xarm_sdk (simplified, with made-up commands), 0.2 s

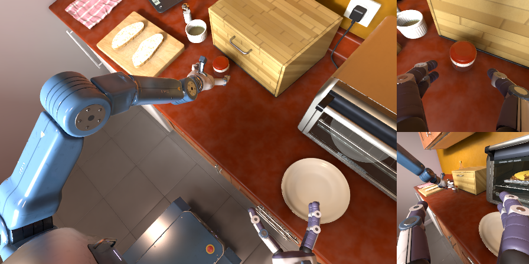R 527 -179 189, 66 75 -6, 75 -66 -10, 126, tips 0 -75 146, 12 74 147, -12 74 147. L 763 286 65, 73 22 -65, 28 -96 -1, 90, tips 0 54 146, 12 -53 147, -12 -53 147. Camera 431 -123 830, 15 35 -92, 69 -71 -15
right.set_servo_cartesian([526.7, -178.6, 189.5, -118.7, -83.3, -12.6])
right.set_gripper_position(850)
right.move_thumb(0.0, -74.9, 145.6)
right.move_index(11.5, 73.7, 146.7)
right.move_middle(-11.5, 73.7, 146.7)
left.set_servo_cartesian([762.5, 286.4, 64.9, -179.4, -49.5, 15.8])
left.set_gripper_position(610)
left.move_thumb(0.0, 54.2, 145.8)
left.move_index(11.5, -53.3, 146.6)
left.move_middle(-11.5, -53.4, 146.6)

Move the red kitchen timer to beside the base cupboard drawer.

right.set_servo_cartesian([527.1, -178.3, 189.0, -119.0, -83.2, -12.3])
right.move_index(11.5, 73.6, 146.8)
right.move_middle(-11.5, 73.6, 146.8)
left.set_servo_cartesian([780.7, 292.2, 50.7, -179.4, -49.5, 15.8])
left.set_gripper_position(538)
left.move_thumb(0.0, 48.3, 145.7)
left.move_index(11.5, -49.0, 146.6)
left.move_middle(-11.5, -49.0, 146.6)
